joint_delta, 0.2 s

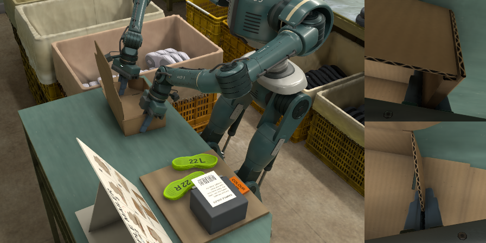R joints 74 55 -103 105 57 -51 47, 479 -242 17, 35 10 -93, 27 -96 0, 3. L joints 79 12 -111 89 50 -64 -93, 502 0 21, 45 -4 -89, 10 99 1, 10. Torso joints 414. Base. Camera 973 1055 966, -40 -67 -62, -87 50 2

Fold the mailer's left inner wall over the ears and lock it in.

R489483485483505504473497 L486484489473473503518499 T498 B500500500
